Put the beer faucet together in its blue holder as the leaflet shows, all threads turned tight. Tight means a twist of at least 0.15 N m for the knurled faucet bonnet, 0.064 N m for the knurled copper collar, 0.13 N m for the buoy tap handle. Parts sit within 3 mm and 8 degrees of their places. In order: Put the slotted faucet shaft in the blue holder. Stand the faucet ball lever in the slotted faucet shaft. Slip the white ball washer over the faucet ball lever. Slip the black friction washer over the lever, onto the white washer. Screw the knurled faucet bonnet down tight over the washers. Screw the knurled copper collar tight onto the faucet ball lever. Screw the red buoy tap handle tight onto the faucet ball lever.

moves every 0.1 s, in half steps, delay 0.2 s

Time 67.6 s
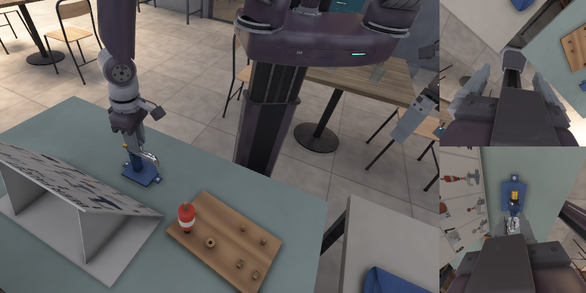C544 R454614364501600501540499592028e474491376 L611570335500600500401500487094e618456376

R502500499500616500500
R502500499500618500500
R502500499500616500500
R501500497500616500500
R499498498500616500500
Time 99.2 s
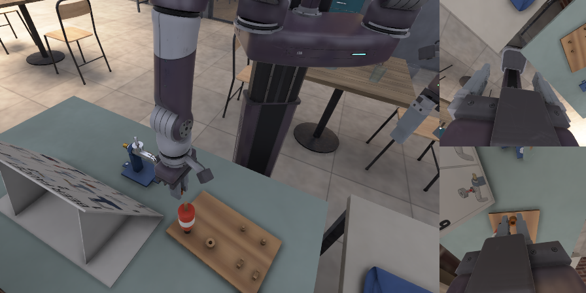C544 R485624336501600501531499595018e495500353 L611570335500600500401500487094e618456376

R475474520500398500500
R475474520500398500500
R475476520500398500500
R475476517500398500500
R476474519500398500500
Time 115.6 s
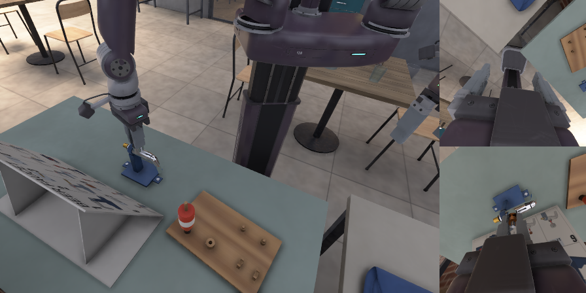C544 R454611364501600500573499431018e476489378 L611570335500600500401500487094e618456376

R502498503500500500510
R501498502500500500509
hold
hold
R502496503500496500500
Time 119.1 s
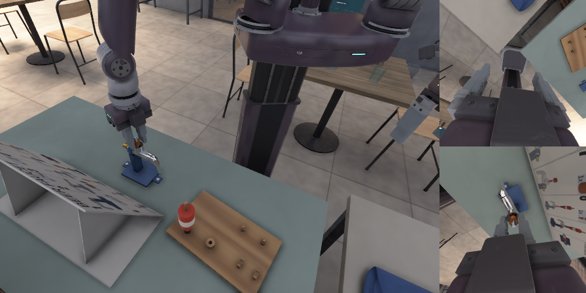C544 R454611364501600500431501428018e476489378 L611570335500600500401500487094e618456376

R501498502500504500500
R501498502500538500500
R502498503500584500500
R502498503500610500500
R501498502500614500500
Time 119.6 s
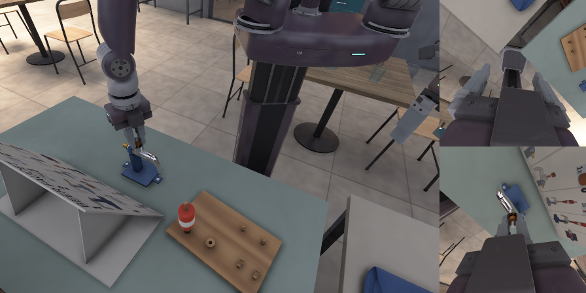C544 R454611364501600500413501451018e476489378 L611570335500600500401500487094e618456376

R501498502500616500500
R501498502500614500500
R502498503500590500500
R502498503500560500500
R502498503500544500500
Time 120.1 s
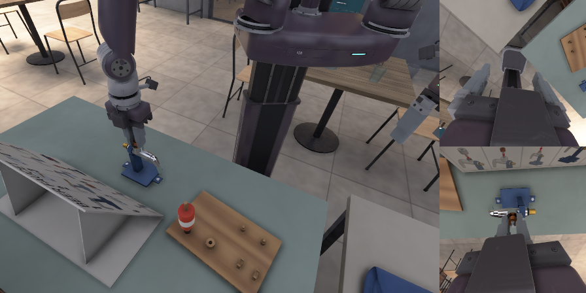C544 R454611364501600500411500546018e476489378 L611570335500600500401500487094e618456376

R502498503500538500500
R502498503500538500500
R502498503500540500500
R502498503500564500500
R502498503500594500500
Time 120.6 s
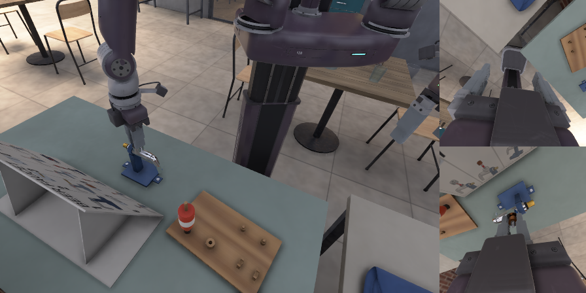C544 R454611364501600500435500576018e476489378 L611570335500600500401500487094e618456376

R501498502502612499500
R501498502502614499500
R502498503500616500500
R502498503498614501500
R502498503500590500500
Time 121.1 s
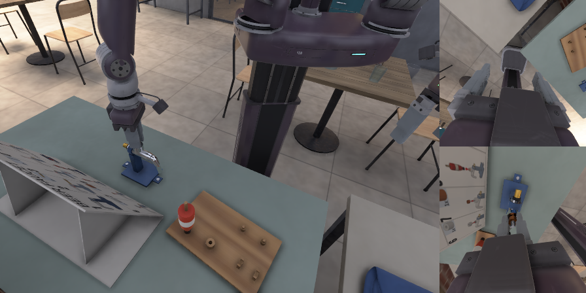C544 R454611364501600501526499596018e476489377 L611570335500600500401500487094e618456376

R502498503500560500500
R502498503500544500500
R502498503500540500500
R502498503500538500500
R502498503500540500500
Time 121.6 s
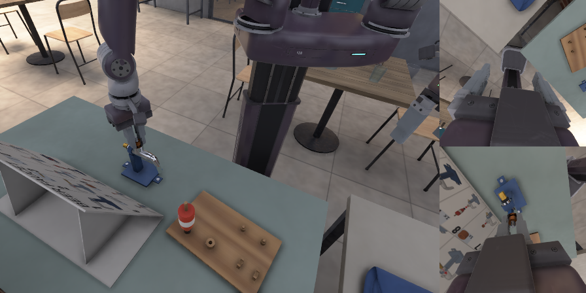C544 R454611364501600500576499565018e476489378 L611570335500600500401500487094e618456376

R502498503500562500500
R502498503502594499500
R502498503502612499500
R502498503500614500500
R502498503500616500500
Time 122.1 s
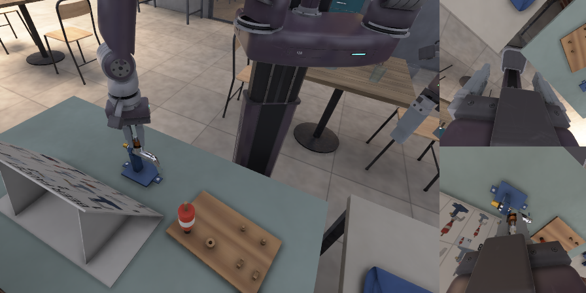C544 R454611364501600500600499501018e476489378 L611570335500600500401500487094e618456376

R502498503500612500500
R502498503500578500500
R502498503500532500500
hold
hold
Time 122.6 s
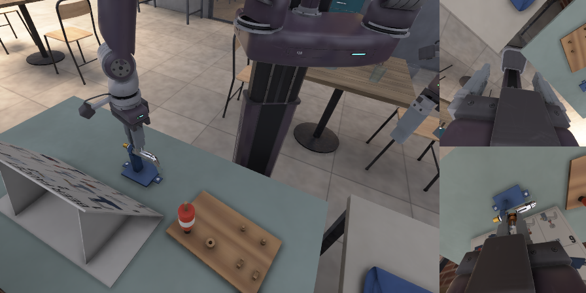C544 R454611364501600500573499431018e476489378 L611570335500600500401500487094e618456376

R502498503502500499510
R502498503502500499509
hold
hold
R501498502498482501500
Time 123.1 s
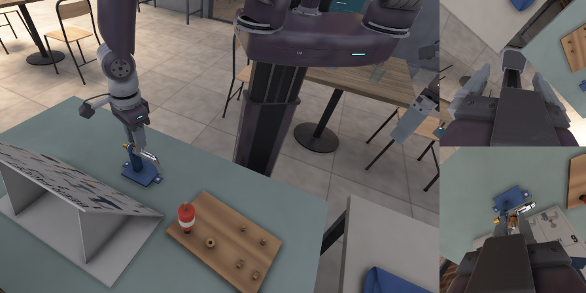C544 R454611364501600501572499431027e476489378 L611570335500600500401500487094e618456376

R501498502498438501500
R501498502500402500500
R503498501500388500500
R501498502498384501500
R501496502498382501500
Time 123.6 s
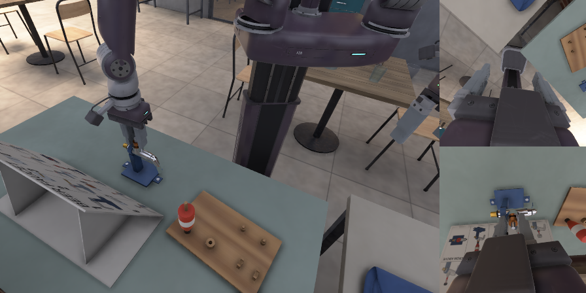C544 R454611364501600501599499485027e476489377 L611570335500600500401500487094e618456376

R502496503500384500500
R502498503500384500500
R501498502500386500500
R501498502500384500500
R501498502500382500500
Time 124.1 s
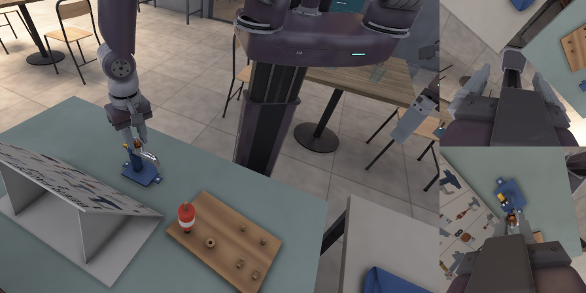C544 R454611364501600501560499580027e476489378 L611570335500600500401500487094e618456376

R502498503500384500500
R502498503500386500500
R501498502498384501500
R501498502500384500500
R502498503500384500500
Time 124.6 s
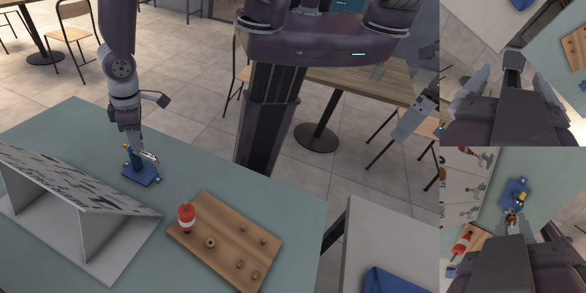C544 R454611364500600500459500591027e476489378 L611570335500600500401500487094e618456376

R504498502500384500500
R501498502500386500500
R501498502500384500500
R502498503500384500500
R502498503500384500500
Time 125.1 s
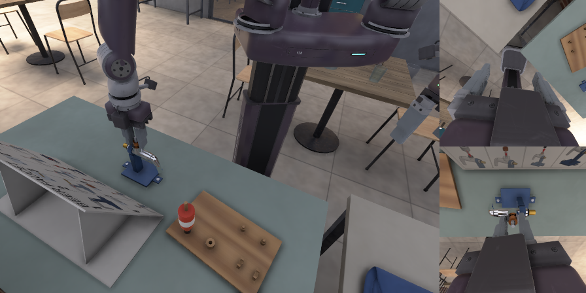C544 R454611364501600500400501507027e476489377 L611570335500600500401500487094e618456376

R501496502498384501500
R501496502498402501500
R502498503500444500500
hold
R501498502
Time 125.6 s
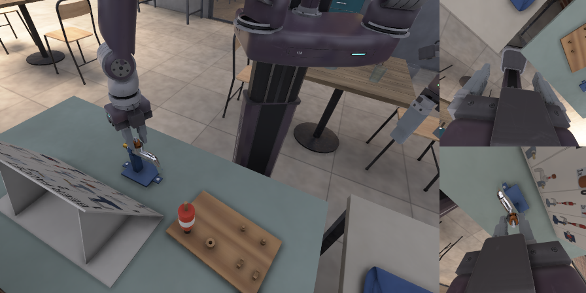C544 R454611364501600500431501428027e476489378 L611570335500600500401500487094e618456376

hold
R501498502500500500473
hold
hold
hold
R501498502498518501500
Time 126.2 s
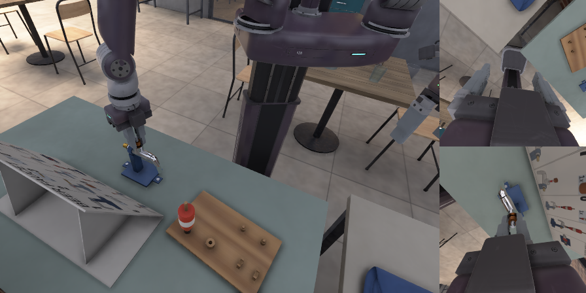C544 R454611364501600501431501427018e476489377 L611570335500600500401500487094e618456376

R502498503500560500500
R502498503500596500500
R501498502500610500500
R501498502500612500500
R502498503500614500500
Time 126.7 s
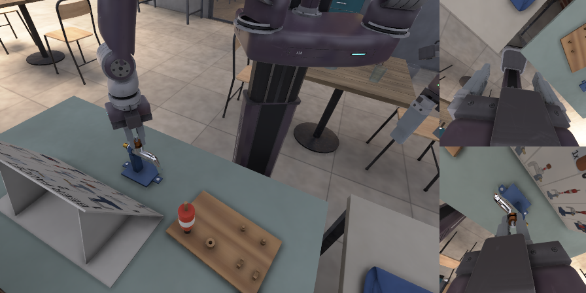C544 R454611364501600500405501469018e476489378 L611570335500600500401500487094e618456376

R504498502500614500500
R502498503500612500500
R501498502500612500500
R501498502500614500500
R502498503500612500500
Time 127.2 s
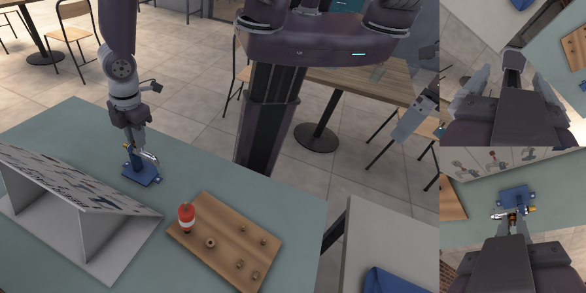C544 R454611364500600500425500566018e476489377 L611570335500600500401500487094e618456376

R502498503500612500500
R502498503500614500500
R502498503500614500500
R502498503500600500500
R502498503500574500500
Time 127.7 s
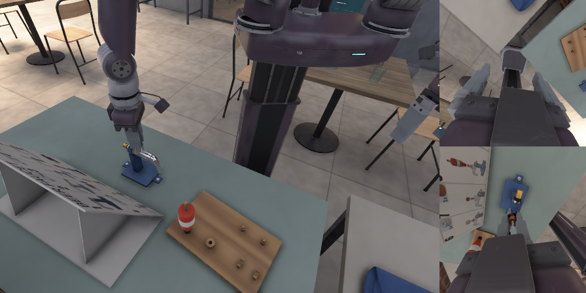C544 R454611364501600501520499598018e476489377 L611570335500600500401500487094e618456376

R502498503500550500500
R502498503500538500500
R502498503500536500500
R502498503500536500500
R502498503500542500500
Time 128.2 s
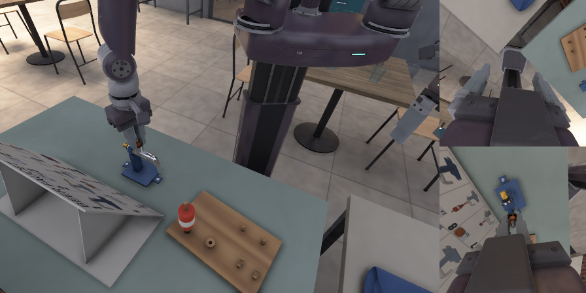C544 R454612364501600500570499571018e476489377 L611570335500600500401500487094e618456376

R502498503500554500500
R502498503500556500500
R502498503500548500500
R502498503502536499500
R502498503502526499500
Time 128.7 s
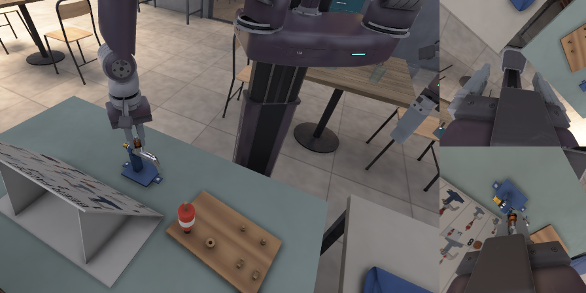C544 R454612364500600500594500534018e476489377 L611570335500600500401500487094e618456376

R502498503500518500500
R502498503500512500500
R502498503500508500500
R501498502500506500500
R501498502500506500500
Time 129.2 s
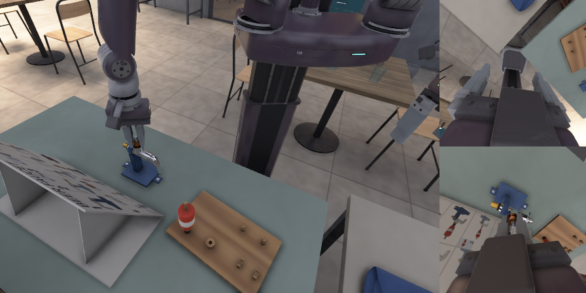C544 R454612364501600500599499516018e476489377 L611570335500600500401500487094e618456376

R501498502500506500500
R501498502500508500500
R502498503500514500500
R502498503500518500500
R501498502500518500500
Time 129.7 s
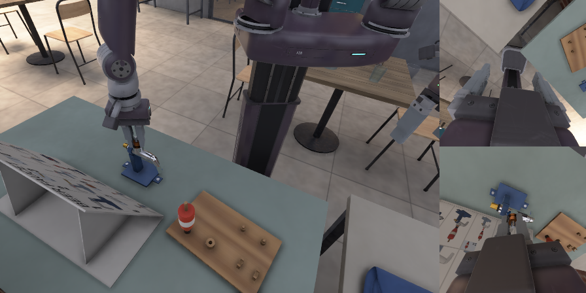C544 R454612364501600501600499509017e476489377 L611570335500600500401500487094e618456376

R501498502500518500500
R501498502498518501500
R501498502498518501500
R501498502500518500500
R501498502500518500500
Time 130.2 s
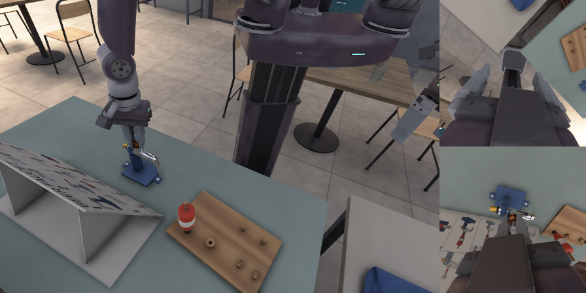C544 R454612364501600500600499492017e476489377 L611570335500600500401500487094e618456376

R502498503500520500500
R502498503500520500500
R503498501500518500500
R503498501500516500500
R501498502500512500500
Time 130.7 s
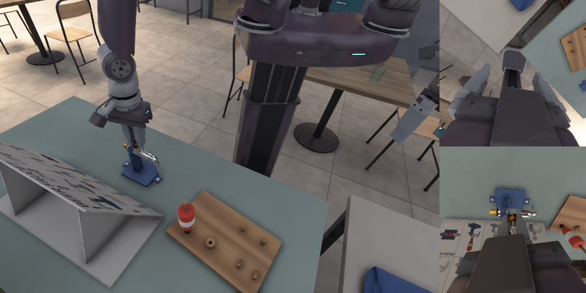C544 R454612364501600500597499474017e476489377 L611570335500600500401500487094e618456376

R501498502498510501500
R501498502498508501500
R501498502500506500500
R501498502500498500500
hold
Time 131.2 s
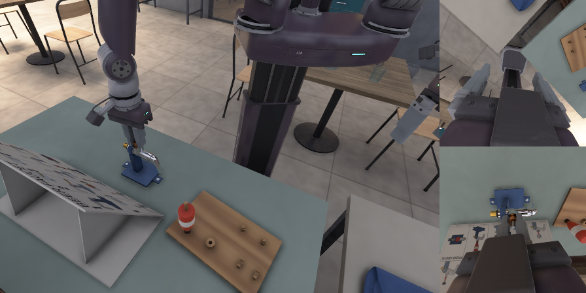C544 R454612364501600500594499465017e476489377 L611570335500600500401500487094e618456376

hold
hold
hold
R502498503500504500500
R502498503500508500500
hold
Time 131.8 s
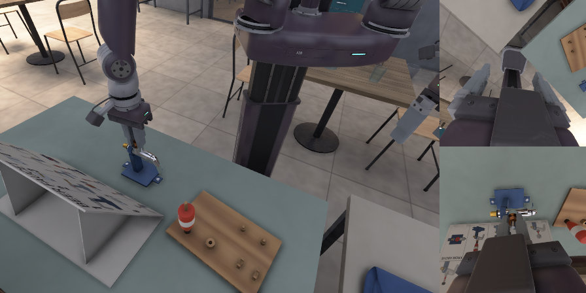C544 R454612364501600500594499466017e476489377 L611570335500600500401500487094e618456376

hold
hold
R501498502500502500513
hold
hold
hold
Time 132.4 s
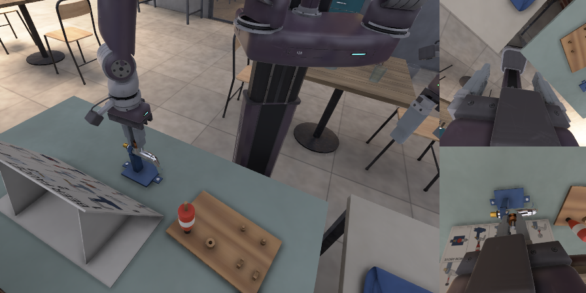C544 R454612364501600501593499463029e476489377 L611570335500600500401500487094e618456376

hold
hold
R502488503
R504474502500498500503
R504454499500496500500
R507442495498490501503
